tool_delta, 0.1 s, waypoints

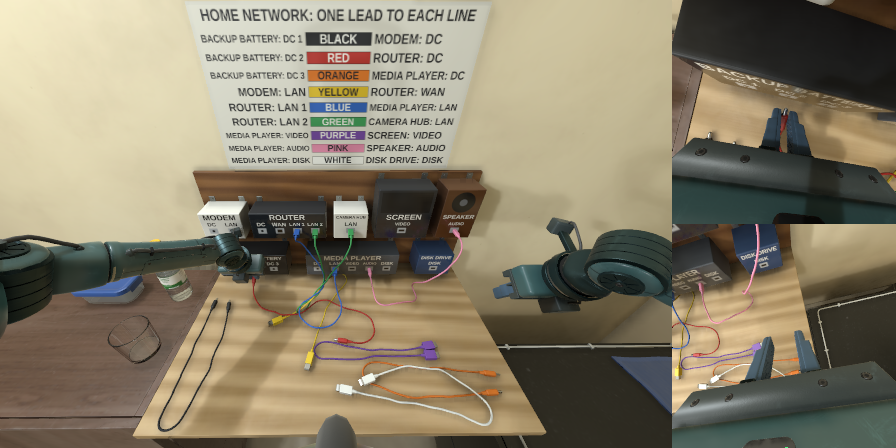R 343 372 306, 0 87 50, 100 0 0, 30. L -253 535 506, -1 89 46, 100 0 2, 10. Base. Head 0 34. Camera 589, 0 56 83, 100 0 0

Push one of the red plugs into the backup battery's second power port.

R500500500 L513500504500504500490 B500500500 E500498
